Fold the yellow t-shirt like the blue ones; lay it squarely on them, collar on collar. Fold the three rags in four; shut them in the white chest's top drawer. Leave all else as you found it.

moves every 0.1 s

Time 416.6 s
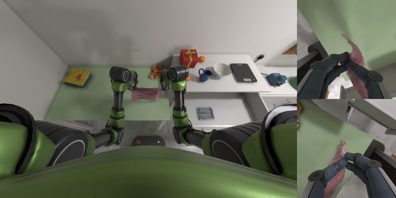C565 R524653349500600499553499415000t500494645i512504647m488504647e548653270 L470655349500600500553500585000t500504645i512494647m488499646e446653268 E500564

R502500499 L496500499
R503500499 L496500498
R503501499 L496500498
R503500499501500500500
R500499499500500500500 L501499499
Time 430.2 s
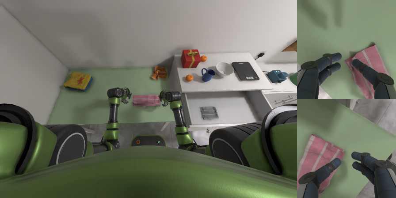C564 R528703343499600500556501417022t500480645i512519647m488519646e555655243 L450703349500600500556500583022t500520646i512481647m488481646e444655247 E500564

B518551481
B516545483
R504500498500500500500 L504498499500500501500 B511533487
B506517493
B505506495
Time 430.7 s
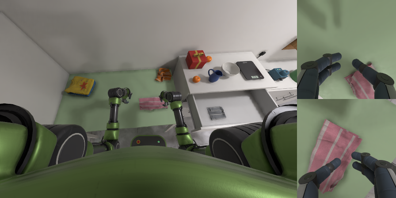C565 R531703342500600500556500417022t500480645i512519647m488519646e556655242 L452704348500600500556500583022t500520646i512481647m488481646e445655247 E500564

B513506487
B527513473
B541520462
B547524456
B547524456
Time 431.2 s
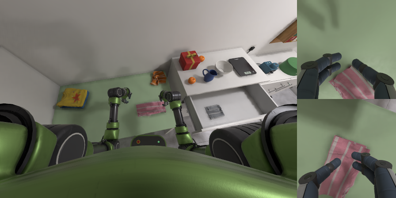C565 R529704343500600500556500417022t500480645i512519647m488519646e555655242 L450704349500600500556500583022t500520646i512481647m488481646e444655245 E500564

B540521462
B528514473
B513506487
hold
hold
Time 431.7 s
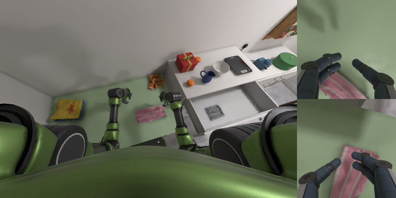C565 R529703341500600500556500417022t500480645i512519647m488519646e553655241 L451703348500600500556500583022t500520646i512481647m488481646e442655247 E500564

hold
hold
hold
hold
hold
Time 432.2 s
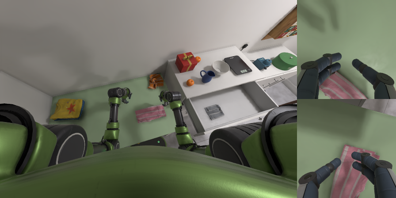C565 R529704342500600500556500417022t500480645i512519647m488519646e554655242 L451704348500600500556500583022t500520646i512481647m488481646e442655247 E500564

hold
hold
hold
hold
R499499504i500501500 L502499504t500502500i500497500m500498500
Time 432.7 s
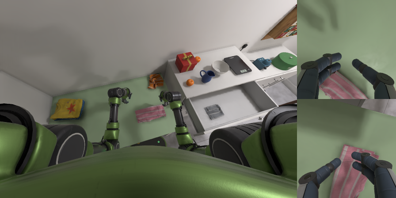C564 R529704343500600500556500417022t500480645i512519647m488519646e553655243 L451703349500600500556500583022t500520646i512481647m488481646e442655248 E500564

R499498509 L505498508t500506500i500494500m500494500
R499497516 L509496513i500494500
R498497523500501500500 L512495518500499500500
R498496529 L515495523
R497496533 L518494527499499500500
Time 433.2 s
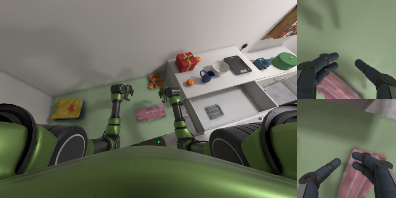C564 R528703352500600500556500417023t500480645i512520647m488519646e552655251 L455702357500600500555501583034t500526646i512475647m488475646e442655255 E500564

R497496535500501500500 L521494528
R497496535 L522494528500499500500
R498495534 L523495527
R498495533501501500500 L524495526500499500500
R498495533 L525495525
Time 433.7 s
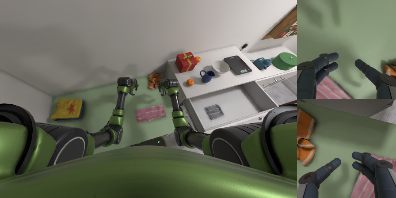C565 R527701368500600500555500416023t500480645i512520647m488519646e550654266 L465700369499600499554502584034t500526646i512475647m488475646e444653268 E500564

R498496533 L526496525500499500500
R499496534500501500500 L527497524
R499496533 L528497523
R499496532500502500500 L529497521
R499496531 L529498521501499499500
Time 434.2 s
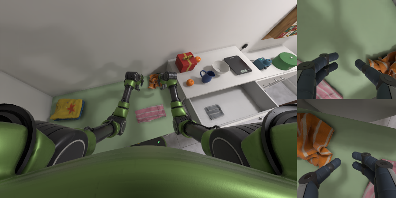C565 R526700383500600499553500415023t500480645i512520647m488519646e548649281 L478699380499600498553502585034t500526646i512475647m488475646e449649280 E500564

R499496530 L530498520
R499497529501501500500 L530498519
R500497526 L529498517
R500497523 L525499514501500500500
R500497518 L520499510
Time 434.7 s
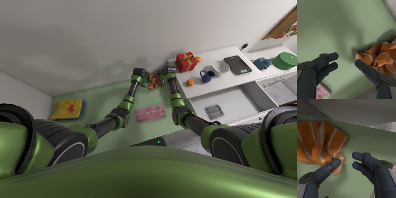C565 R526699395500600500552500415023t500480645i512520647m488519646e546644293 L490699388500600499553501585034t500526646i512475647m488475646e455645290 E500564

R499498512 L515499506
R499499506 L509499503
hold
L500499499
hold
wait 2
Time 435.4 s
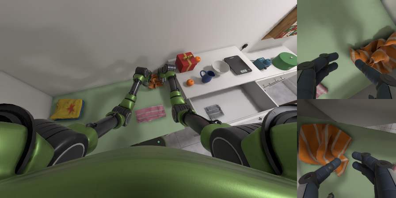C565 R526699398500600500552500415023t500480645i512520647m488519646e546642296 L493698389500600500553500585034t500526646i512475647m488475646e457643292 E500564

hold
R501501499500501500500 L500501499t500495500i500505500m500505500
R501503500500502500500 L501504500
R502507501500504500500 L502507501t500499500i500501500m500501500
R502510503500505500500 L502510502501499499500t500494498i500505499m500504499
R502513503500506500500 L503513502t500499500i500501500m500501500
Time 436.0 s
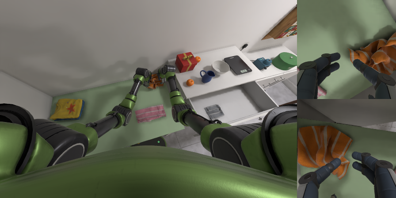C565 R527701398500600500549500413023t500480645i512520647m488519646e546642297 L494701390500600500552500585027t500522645i512479647m488479646e457643293 E500564

R502514504500506500500 L503515502501498500500
R502515503500507500500 L504515502
R502515503500507499500 L503515502500498500500
R502516503500507499500 L503516502
R501516503500505500500 L503517501
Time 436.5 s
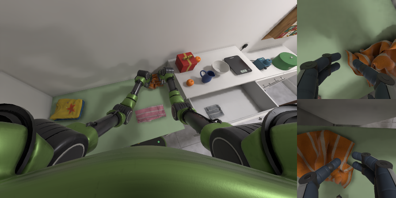C565 R528709401500600499538499408023t500480645i512520647m488519646e545640299 L495709392500600500550500587025t500522646i512480647m488480646e458641295 E500564

R502517502500504500500 L503517501
R502517501501503500500 L503516501
R501516501501503500500 L503516501
R501516500 L502516500
R500514500 L501515499
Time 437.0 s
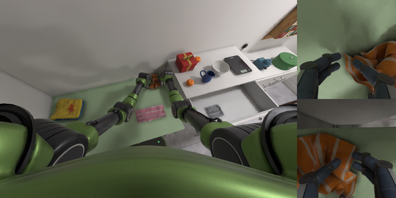C565 R528717401500600500535500406023t500480645i512520647m488519646e545639301 L497717392500600500550500587025t500522646i512480647m488480646e459639298 E500564

R500513499500501500500 L500512499
R500510499 L499509499
R500507499 L499506500
L499503499
L500501499
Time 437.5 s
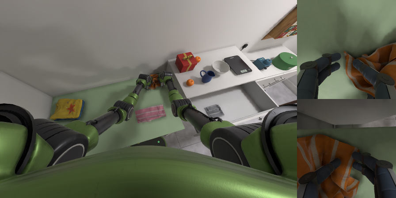C565 R528721402500600500534500406023t500480645i512520647m488519646e545637303 L497721392500600500550500587025t500522646i512480647m488480646e460638299 E500564

hold
R499499498
hold
hold
R500500500 L500499500
R499500501 L501500501
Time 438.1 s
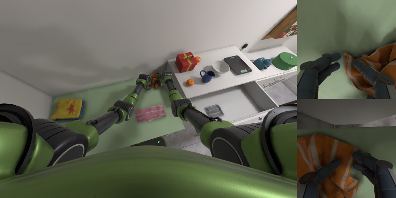C565 R528721401500600500534500406023t500480645i512520647m488519646e545637303 L497721392500600500550500587025t500522646i512480647m488480646e460638299 E500564

hold
R499499500
hold
R500499499
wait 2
R500500499 L499500499
R500501499 L499501499
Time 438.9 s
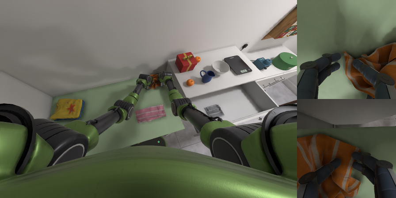C565 R528721402500600500534500406023t500480645i512520647m488519646e545636304 L497721393500600500550500587025t500522646i512480647m488480646e460638300 E500564

R500503499
R500503499 L500501499
R500503499
Rt500499500 L500501499
hold
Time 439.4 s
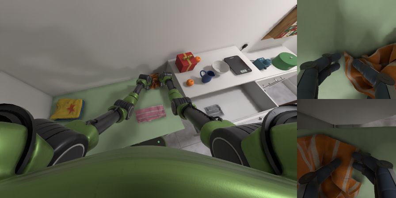C565 R528722403500600500534500406022t500480645i512519646m488519646e545636306 L497722393500600500550500587025t500522646i512480647m488480646e461637301 E500564

L500502500
R500502498t500499501 Lt500499500
Rm500501501 L500502499
Ri500500501
L499502498t500501500
Rt500498501
Lt500502500
hold
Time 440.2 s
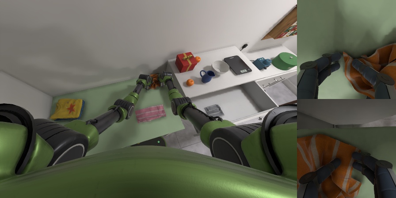C565 R528722403500600500534500406023t500479646i512519647m488519647e545636306 L497722394501600500550499587023t500520645i512480647m488480646e461637301 E500564

Rt500498500
Lt500502501
Rt500504500i500495500m500496500 Lt500498501i500504500m500504500
Rt500505500m500495500 Lt500497501i500505500
Rt500505500i500495500m500495500 Lt500496500i500505500m500505500
R500502498t500505500i500495500m500495500 Lt500495500i500505500m500505500
Rt500505500i500495500m500495500 Lt500495500i500505500m500505500
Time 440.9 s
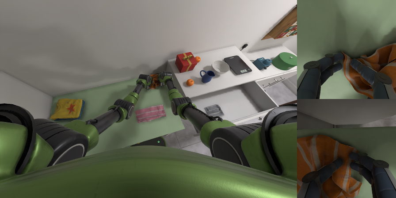C565 R528722403500600500534500406011t500485645i512513646m488513646e545636306 L497722394501600501550499587013t500516645i512486647m488485646e461637301 E500564

Rt500505500i500495500m500495500 Li500505500m500505500
Rt500505500i500495500m500495500 Lt500496500i500505500m500505500
Rt500505500i500496500m500495500 L499502497t500496500i500505500m500505500
Rt500505500i500496500m500495500 Lt500496501i500505500m500505500
R500503497t500505500i500496500m500495500 L499503497t500496501i500506500m500505500
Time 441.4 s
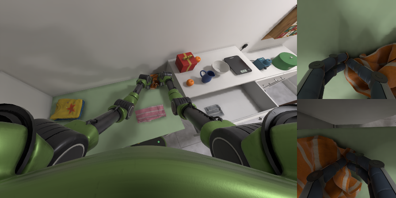C565 R528722403500600500534500406000t500491646i512507647m488507647e545636306 L497722394501600501550499587000t500509645i512493647m488492647e461637301 E500564

R500503497t500505500i500495500m500495500 Lt500496501i500506500m500505500
R500503497t500500499i500495500m500494500 L499503497t500495500i500506500m500506500
Rt500500499i500494499m500498499 Lt500500499m500506499
Rt500507497i500496498m500495498 Lt500495498i500505498m500504498
R500503498t500515494i500492496m500491496 Lt500487494i500511494m500510495
Rt500521490i500487493m500486493 L499503498t500480491i500516492m500514493
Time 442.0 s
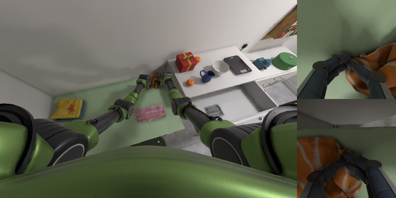C565 R528722403500600500534500406000t500492646i512505647m488505647e545636306 L497722394501600501550499587000t500508646i512496648m488495647e461637302 E500564

Rt500522489i500485492m500484492 Lt500479489i500517491m500516492
hold
L499502498
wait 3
R500500497 L499500498
R499498497 L499498497
R499494497 L498494497
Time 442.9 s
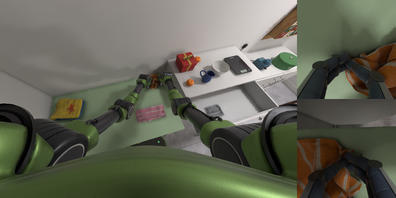C565 R528722402500600500534500406000t500494645i512505647m488504647e545636305 L497722393500600500550500587000t500506645i512496647m488496647e461637301 E500564

R499489497 L498490497
R498486496 L497486497
R498485495 L496485495
R497485495 L495485494
R497485496 L494485494
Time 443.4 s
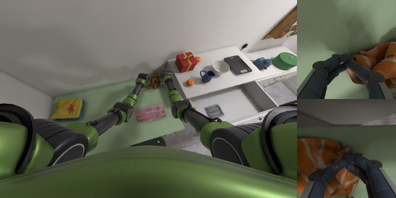C565 R527717401500600500534500406000t500494645i512505647m488504647e545639301 L496717392500600500550500587000t500506645i512497647m488496647e459640297 E500564

R497487495 L492486494
R497487494 L491487493
R497488494 L491489492
R497490494 L491491492
R497493495 L492493493
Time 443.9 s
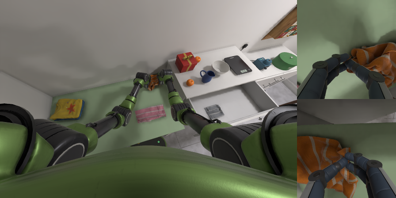C565 R526712399500600500534500406000t500494645i512505647m488504647e545641298 L493712389500600500550500587000t500506645i512497647m488496647e456643292 E500564

R498495496 L494495495
L497497497
hold
hold
hold
